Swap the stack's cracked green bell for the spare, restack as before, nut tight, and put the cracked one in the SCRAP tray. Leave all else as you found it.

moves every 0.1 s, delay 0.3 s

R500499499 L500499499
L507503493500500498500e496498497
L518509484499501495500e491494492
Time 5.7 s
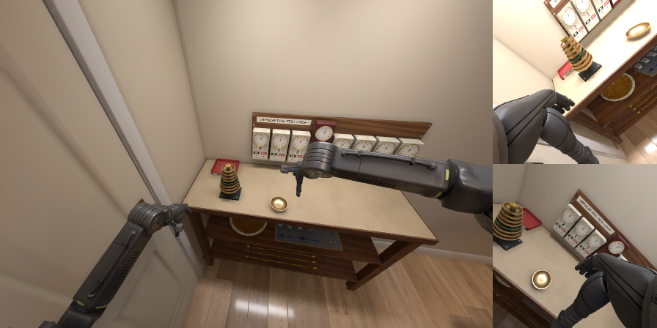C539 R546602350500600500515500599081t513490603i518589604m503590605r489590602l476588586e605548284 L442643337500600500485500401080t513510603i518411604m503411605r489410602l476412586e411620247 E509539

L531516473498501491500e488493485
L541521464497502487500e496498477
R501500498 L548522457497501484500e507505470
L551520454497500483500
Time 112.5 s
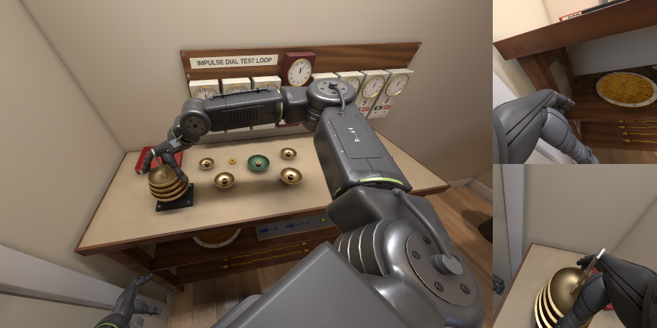C544 R445586327489595471404498528081t513478598i521599600m505600603r492532549l483532546e547541339 L434651269535590525560499420080t513510603i518411604m503411605r489410602l476412586e450620167 E467544

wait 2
R500483499t499512504i501482504m502485501r499502506l499501505
R500466499t499518504i501477504m502479501
R500450499t500517503i501479503m501482501
R501443499t500512501i501500501m500502500r500501502e499477495
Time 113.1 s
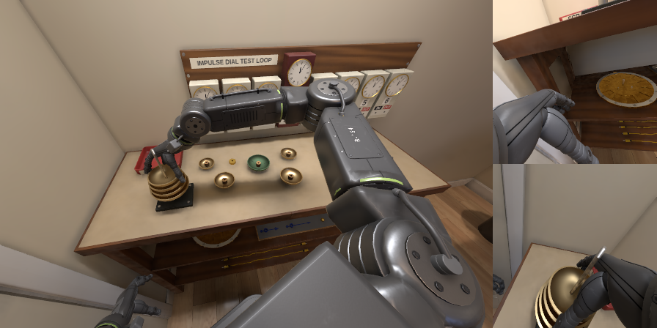C544 R445586327489595471404498528081t513482600i518596601m504599604r492532549l483532546e547541339 L434651269535590525560499420080t513510603i518411604m503411605r489410602l476412586e450620167 E467544

R501439499m500508500e497473493
R502438499t500503499i500507500
R509442504500501500500t500503499
R520450509500502500500t500509499
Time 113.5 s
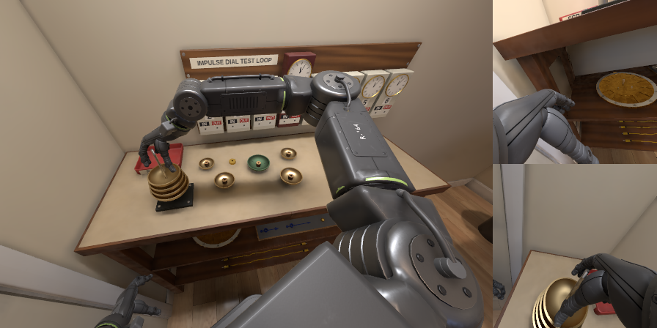C544 R445574328489595471404498529064t513501606i520575606m505581605r491533555l482533550e547536338 L434651269535590525560499420080t513510603i518411604m503411605r489410602l476412586e450620167 E467544

R536470519500504499500t500510500
R550491527500506499500t500509500
R557514530500507499500t500502499i500497500m500496500l501500499e552517496
R558529530500508500500t501517497i499488501m500486501r500500498l501500498e555521493
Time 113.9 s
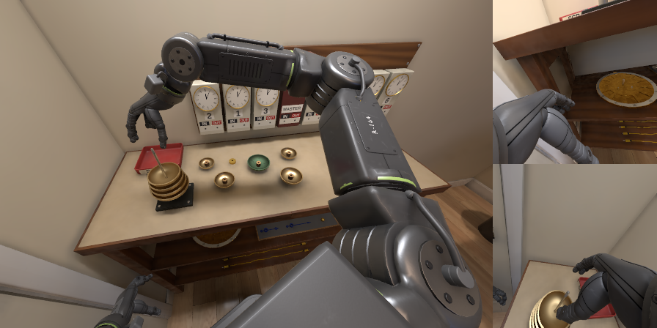C544 R447555329489595471404498529065t513507605i520582605m505589605r492534556l482533550e548528336 L434651270535590525560499420080t513510603i518411604m503411605r489410602l476412586e450620167 E467544

R557539528500508499500t500503500i500496500m500495500r501500500l501500500
R555544527500508499500i500494500m500494500r500500501
R555545526500508499500i501492499m500493499r500500501l500500501
R554546526500508499500i500491500m500488500
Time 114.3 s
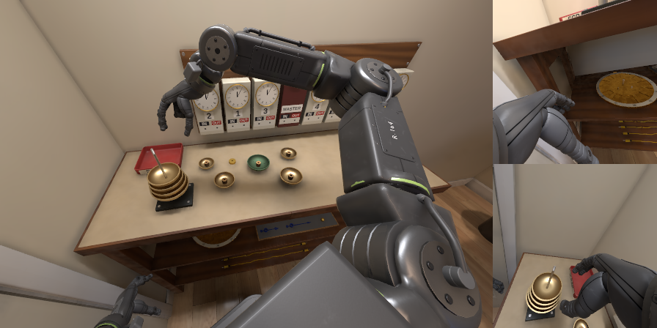C544 R463556338487595472407498536050t513517604i520577606m505583605r492534555l482533550e563532335 L434651269535590525560499420080t513510603i518411604m503411605r489410602l476412586e450620167 E467544

R554546526500508499500i500490500m500488500
R554547525500508499500i500495500m500488500
R554547525500508499500i500496500m500495500
R554547525500508499500m500495500
